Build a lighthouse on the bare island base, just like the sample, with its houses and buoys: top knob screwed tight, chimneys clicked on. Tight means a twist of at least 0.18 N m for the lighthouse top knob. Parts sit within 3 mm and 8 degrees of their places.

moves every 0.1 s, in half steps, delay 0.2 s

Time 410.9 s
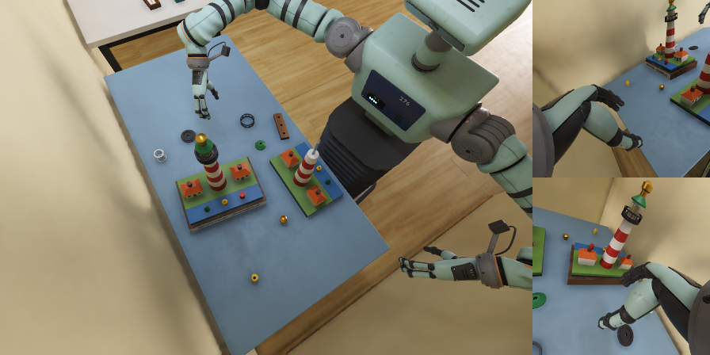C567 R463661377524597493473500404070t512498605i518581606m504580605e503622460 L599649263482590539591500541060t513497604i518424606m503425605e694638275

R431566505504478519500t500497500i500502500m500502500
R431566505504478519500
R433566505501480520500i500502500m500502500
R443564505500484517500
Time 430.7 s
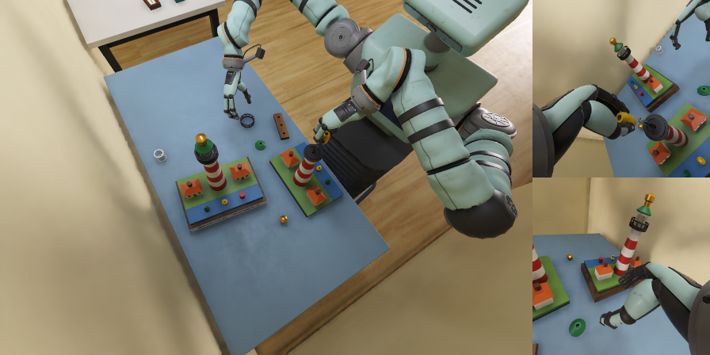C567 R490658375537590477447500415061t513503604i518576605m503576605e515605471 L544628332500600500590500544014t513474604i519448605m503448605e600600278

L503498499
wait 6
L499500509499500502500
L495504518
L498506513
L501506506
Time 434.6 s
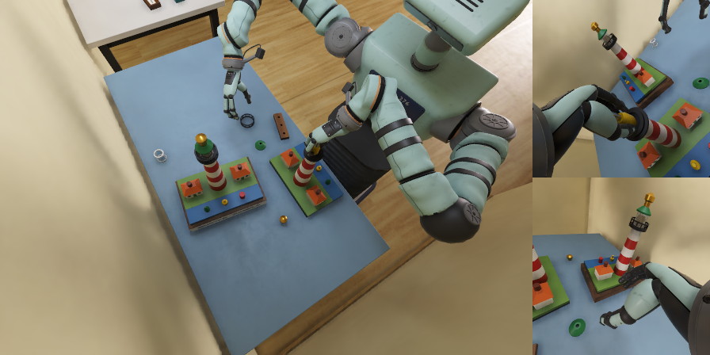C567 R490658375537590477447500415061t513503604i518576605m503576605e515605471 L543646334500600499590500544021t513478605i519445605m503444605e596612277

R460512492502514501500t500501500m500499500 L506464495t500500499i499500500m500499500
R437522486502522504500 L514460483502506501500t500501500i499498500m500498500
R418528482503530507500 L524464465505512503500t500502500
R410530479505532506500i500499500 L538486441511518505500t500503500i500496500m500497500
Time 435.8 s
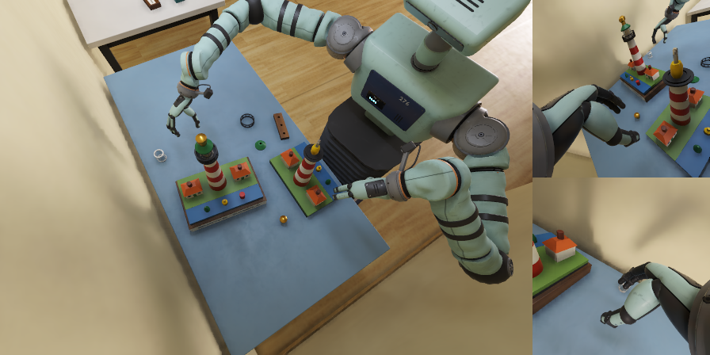C567 R441675365516594471411501455057t513505604i518574605m503574605e498626451 L563645300491595530596501526046t512490604i518431605m503431605e637644260

R409532481508532506500t500501500 L569516421515488503500t500502500e591540524
R419538483507530505500 L574514427509490501500t500503500i500497500m500497500e584530526
R436540487504524505500 L577512434504494501500e576522528
R464538492504514505500 L578510440501494498500t500503500i500498500m500497500e568516528
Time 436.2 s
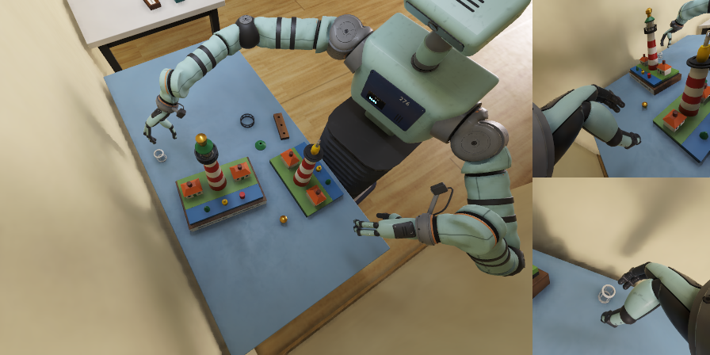C567 R420683360508596473403502477055t513506604i518573605m503573605e493634432 L576649283484589542594501534053t512493604i518428605m504428605e660657264

R487532498502506504500 L576508446499494497500i500498500e559512527
R497516501 L573506454497496498500e549508524
R501504503501502503500 L567504459497496498500m500499500e541506521
L550502469i500499500e527502514
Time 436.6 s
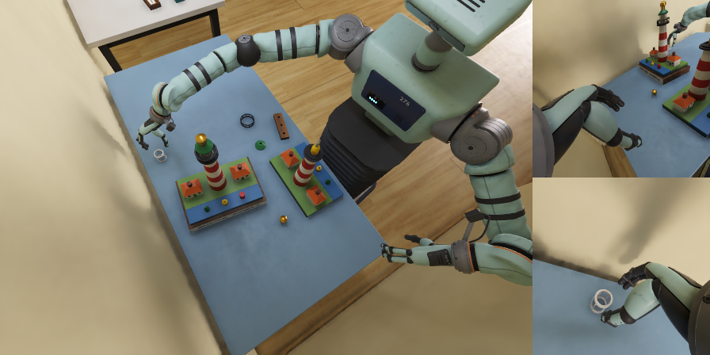C567 R413691359505597474401501486055t513506604i518573605m503573605e494639418 L593652270482589542592501538058t512496604i518425605m504425605e676661271

L534502479499498497500e516500509
L517500490
hold
L502498501
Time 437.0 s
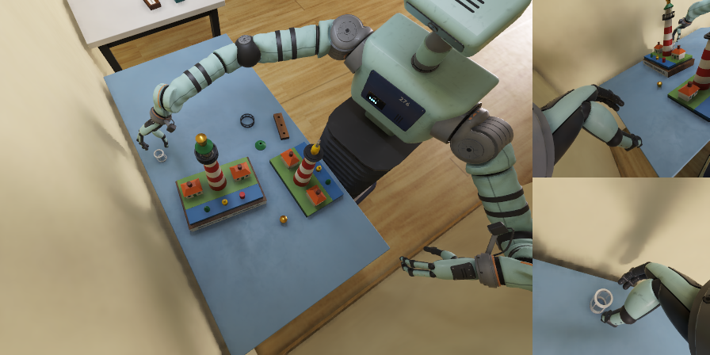C567 R413692359503597474401500486055t513506604i518573605m503573605e493640418 L602652264482590540592501540059t512496604i518425605m504425605e683662275

L502498501498500499500
hold
hold
L501498503
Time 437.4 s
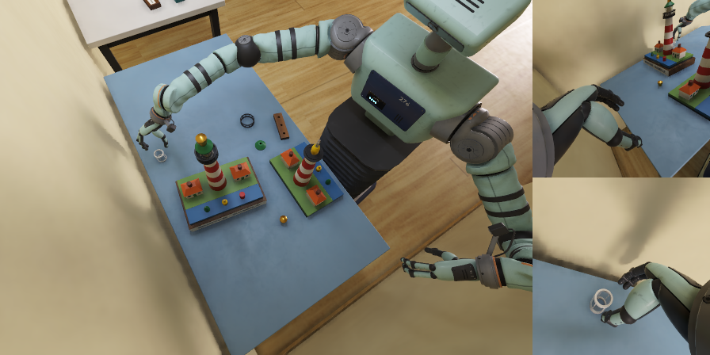C567 R413692359503597474401500486055t513506604i518573605m503573605e494640418 L603653263482590540592500540059t512496604i518424605m504425605e683662275

L499498504
hold
hold
hold
hold
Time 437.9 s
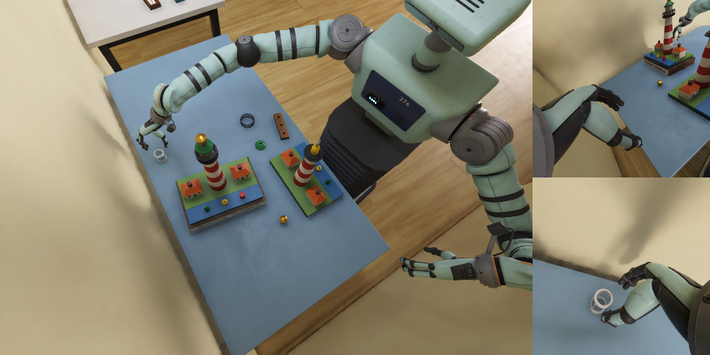C567 R413692359503597474401500486055t513506604i518573605m503573605e494640418 L602653264482590540592500540059t512496604i518424605m504425605e683662275

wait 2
R505514493t500501500i500499500
R506530487t500506500i500497500m500498500
R506534485t500503500i500498500
R506528487t500506500i500493500m500493500
R505514493t500510500i500488500m500488500
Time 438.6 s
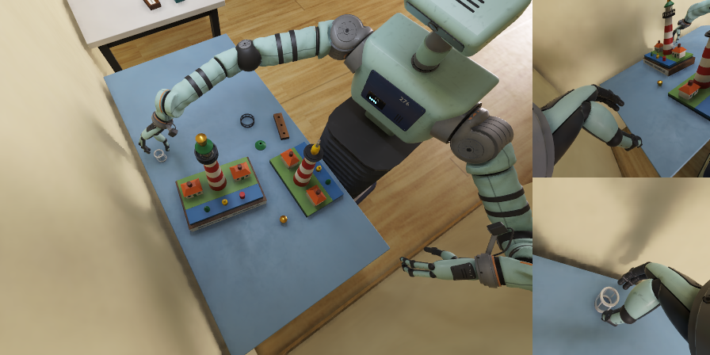C567 R413697357504597474401500486051t513509604i518571605m503572605e494642415 L602653264482590540592500540059t512496604i518424605m504425605e683662275

R503504499t500510500i500489500m500488500
Rt500504500i500498500m500499500
Rt500499500i500498500m500499500
Rt500501500i500497500m500498500
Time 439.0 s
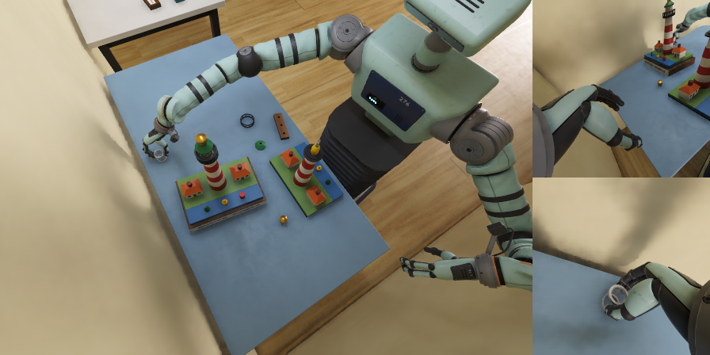C567 R413700355503597474401500486031t513517604i518561605m503561605e495644412 L602653264482590540592500540059t512496604i518424605m504425605e683662275

Rt500506499i500494499m500495499
Rt500508499i500494499
Rt500506499i500496499
Rt501506499i500496499
Rt501507499
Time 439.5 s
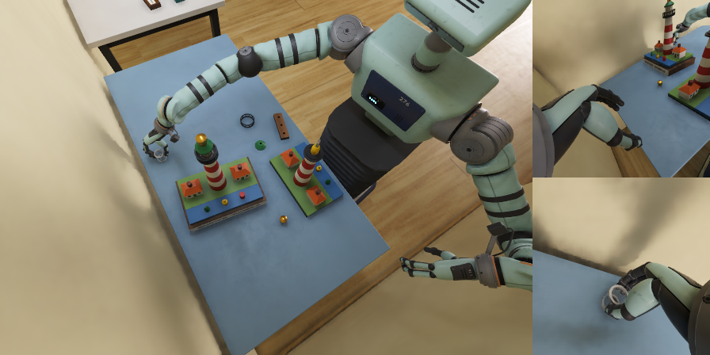C567 R413700355503597474401500486029t513518604i518559605m503559605e495644412 L602653264482590540592500540059t512496604i518424605m504425605e683662275

Rt501509499i499494499m500496500
Rt501509498m500496499
Ri500493499
R503492502t500509498
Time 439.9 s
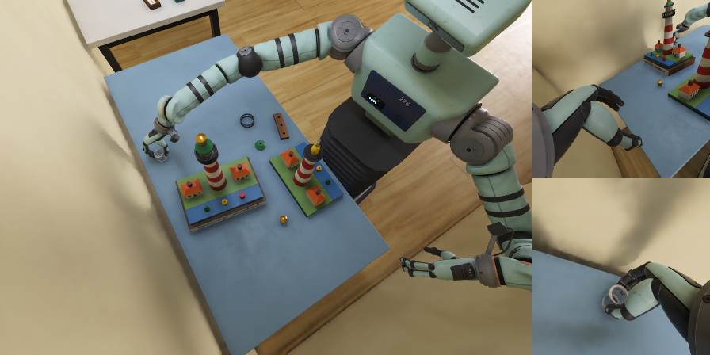C567 R413700355503597474401500486028t513518605i518559605m503559605e495644412 L602653264482590540592500540059t512496604i518424605m504425605e683662275

R505474503
R506452502t500510498
R519428501500494500500
R538412497498488499500
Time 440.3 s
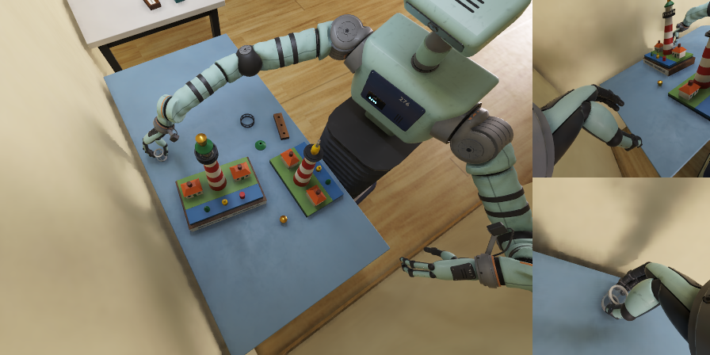C567 R413698355503597475401500486028t513518604i518558605m503559605e495643413 L602653264482590540592500540059t512496604i518424605m504425605e683662275

R563418493498480499500
R584432488500472500500t501512498i499492498m500496499e498462562
R595444486501468498500
R598448485499468497500
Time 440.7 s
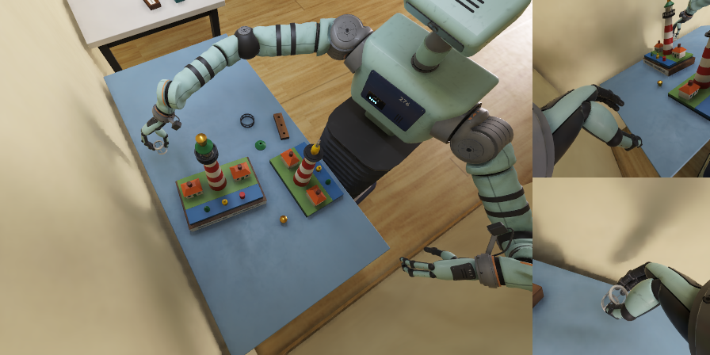C567 R421682354505597475402499478028t513518604i518558605m503559605e493635425 L602653264482590540592500540059t512496604i518424605m504425605e683662275

R599448483499468497500
R601448485499466497500
R601450485499466497500
R598450485499466497500
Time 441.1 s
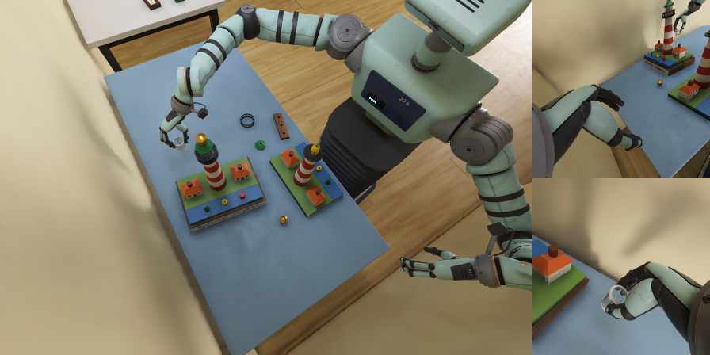C567 R442671350510597477410499456027t513518605i518558605m503559605e494628437 L602653264482590540592500540059t512496604i518424605m504425605e683662275

R598448485499466497500
R599448483502468497500
R596448484501468498500
R593450484499468497500
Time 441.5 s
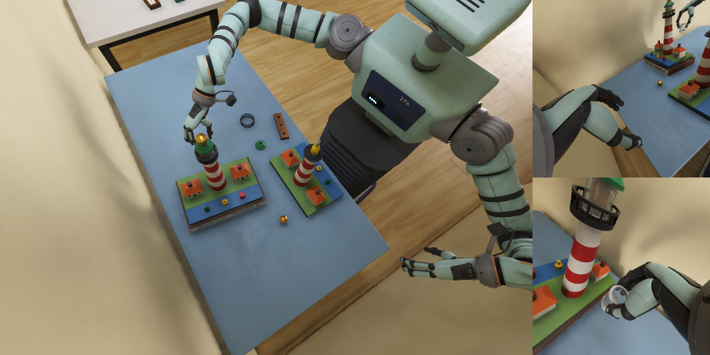C567 R464660347516597480424499435027t513518605i518558605m503559605e495623443 L602653264482590540592500540059t512496604i518424605m504425605e683662275

R591452485499470497500
R591452485499470497500
R595450486499468497500
R598448485501466498500
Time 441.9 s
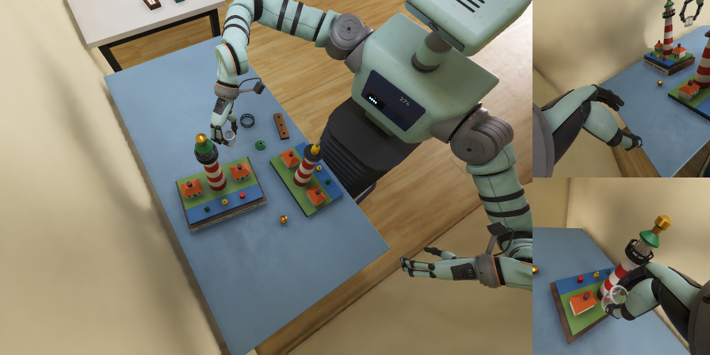C567 R485650344520597485440500420027t513518605i518558605m503559605e496618443 L602653264482590540592500540059t512496604i518424605m504425605e683662275

R599448483501466498500
R600448482499466497500
R599448483498468499500
R599448483500468500500
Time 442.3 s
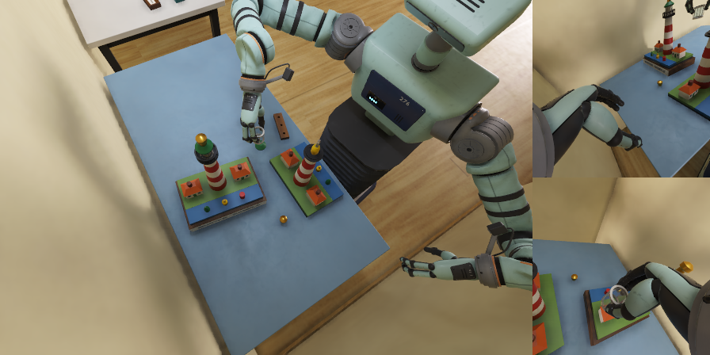C567 R508638340524597491464500407027t513518605i518558605m503559605e495614436 L602653264482590540592500540059t512496604i518424605m504425605e683662275

R601448484501466498500
R598450485499466497500
R591464485499470497500
R578484489498476499500
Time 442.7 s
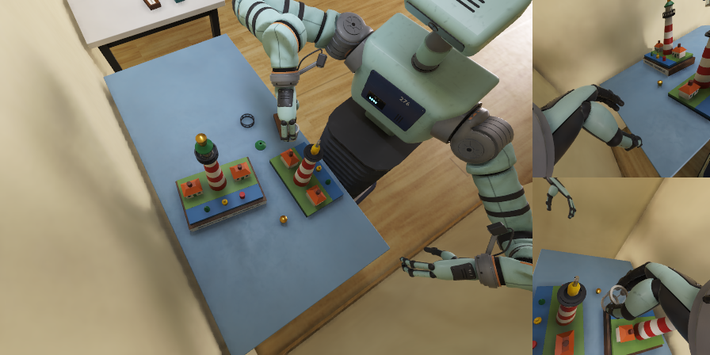C567 R527629337525597497485501401027t513518605i518558605m503559605e495610427 L602653264482590540592500540059t512496604i518424605m504425605e683662275

R548514494498484499500
R516536501
R502540504 L499496504
R499530504
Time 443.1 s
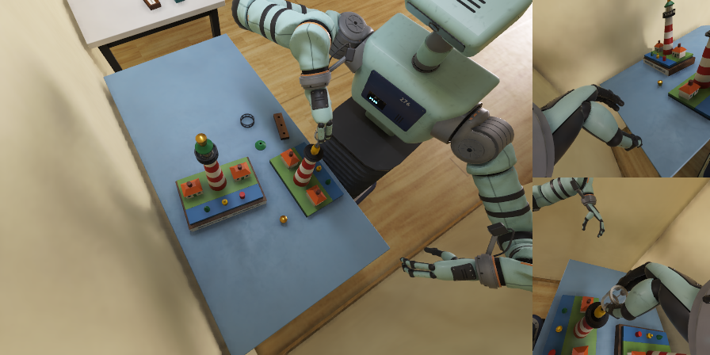C567 R543626334525597501503500400027t513518605i518558605m503559605e495608417 L602653263482590540592500540059t512496604i518424605m504425605e683662275

R501516503
hold
hold
hold
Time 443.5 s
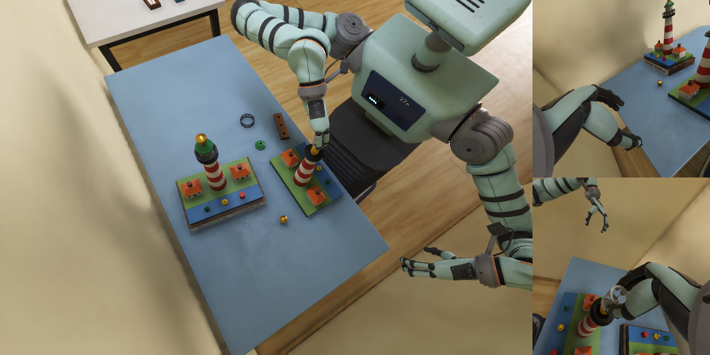C567 R543634334526597501504500400027t513518605i518558605m503559605e494612418 L602653264482590540592500540059t512496604i518424605m504425605e683662275

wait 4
Rt502512497m501496499
R499498504
R498498503
hold
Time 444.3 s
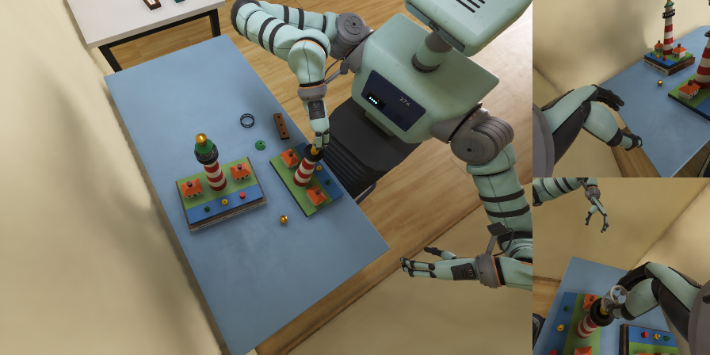C567 R544634334526597501504500400027t513519604i518558605m503559605e494612418 L602653264482590540592500540059t512496604i518424605m504425605e683662275

hold
hold
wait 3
R501498503499500504500
R502500501500500507500
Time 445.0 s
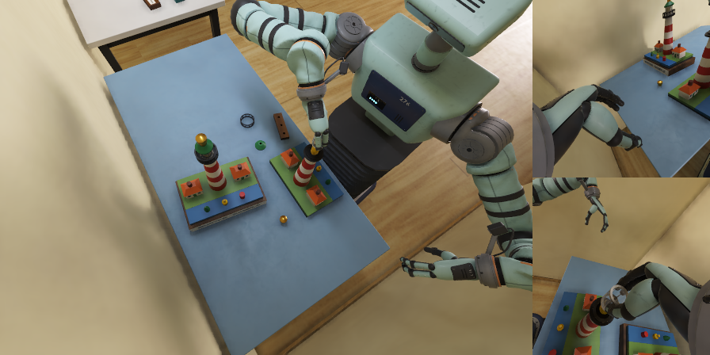C567 R543634334526597501504500400027t514519604i518558605m503559605e494612418 L602653264482590540592500540059t512496604i518424605m504425605e683662275

R503500499497500508500
R502502501497500508500
R501510503
R501518503
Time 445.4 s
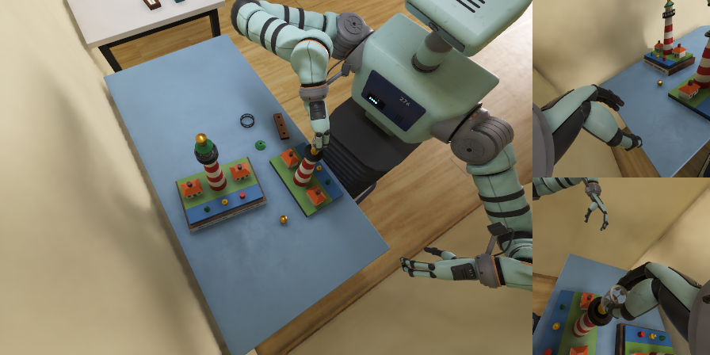C567 R543635334520598500503499400027t514519604i518558605m503559605e494612417 L602653264482590540592500540059t512496604i518424605m504425605e683662275

R501528503
R501534503
R501530503
R501520503
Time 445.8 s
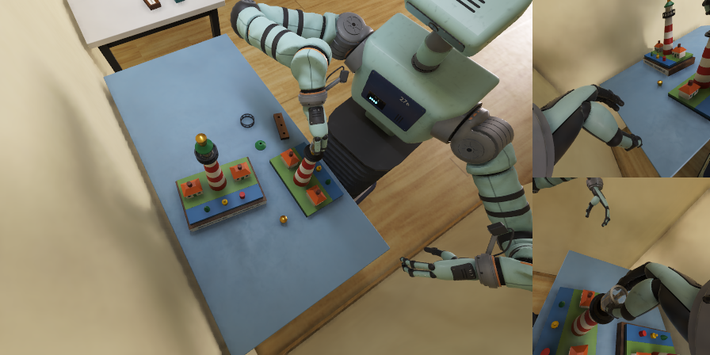C567 R543641334520598500504499400027t514519604i518558605m503559605e493615417 L602653264482590540592500540059t512496604i518424605m504425605e683662275

R501514503
R501510503
R501504503t500512498
R501500503
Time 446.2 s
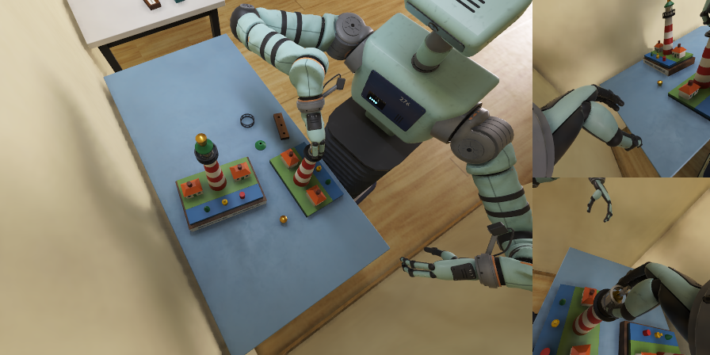C567 R543645334520598500504499400027t514519604i518558605m504559605e493618418 L602653264482590540592500540059t512496604i518424605m504425605e683662275

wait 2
R501498503t500506499i499496499m500498500
Rt500500499i500500501m500500501
R501498503t500499500i500501500m500501500
Rt500499500i500501500m500502500
Rt500498500i500502499m500502499
Rt500498500i500503500m500503500
R501496503t500492500i500509500m500508500
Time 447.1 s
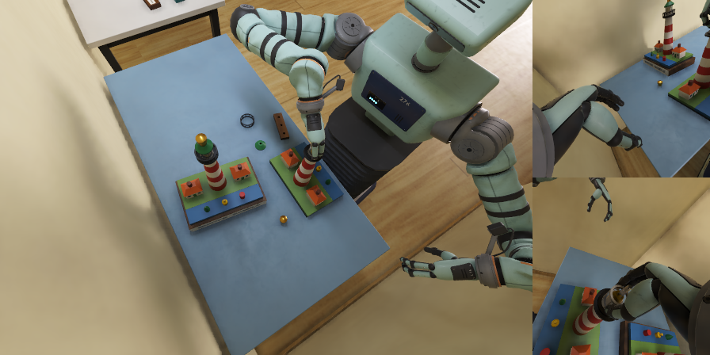C567 R543645334520598500504499400031t513516604i518560606m503560606e493618418 L602653264482590540592500540059t512496604i518424605m504425605e683662275

R501494503i500509500m500508500
R495482504t500495500
R486468503t499500500i500501500m500501500
R470468508499498497500t499499500i500502500m500502500
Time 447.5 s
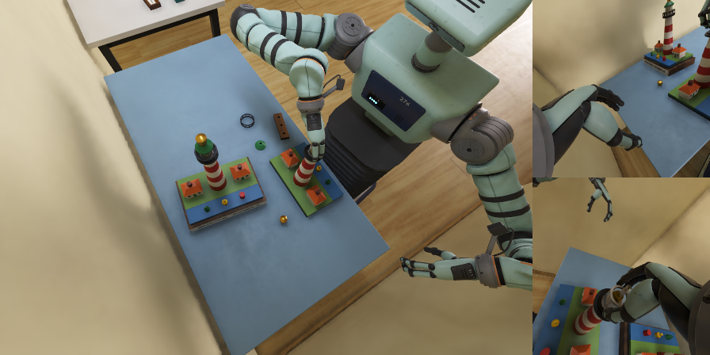C567 R543644334520598500504499400046t513510604i518568606m503568605e493617418 L602653264482590540592500540059t512496604i518424605m504425605e683662275

R453478519499496494500t500498500m500502500
R436506533500494493500t500497500i500503500m500503500
R425534545500492493500
R424550557501492496500t500497500i500503500m500504500
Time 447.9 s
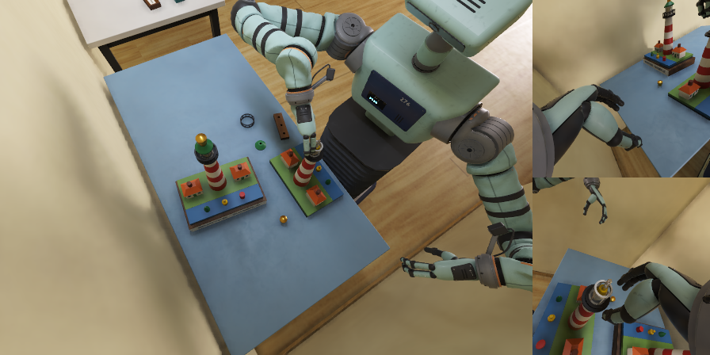C567 R535640336522597500506499400050t513508604i518570605m503570605e493616423 L602653264482590540592500540059t512496604i518424605m504425605e683662275

R428554565m500503500
R438556572501498506500t500496500i500504500m500504500
R449556577500500510500i500502500m500502500
R457556580501502513500t500496500i500503500m500503500
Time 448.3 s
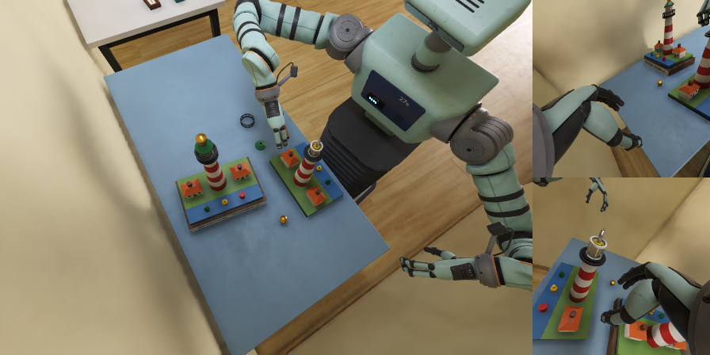C567 R517653351524597501510499401057t513505605i518574606m503574605e496624445 L602653264482590540592500540059t512496604i518424605m504425605e683662275

R462558583501502516500i500503500
R464558584500504517500t500496500i500504500m500503500
R465558585500504517500m500503500
R465558585501504516500t500497500i500503500m500504500
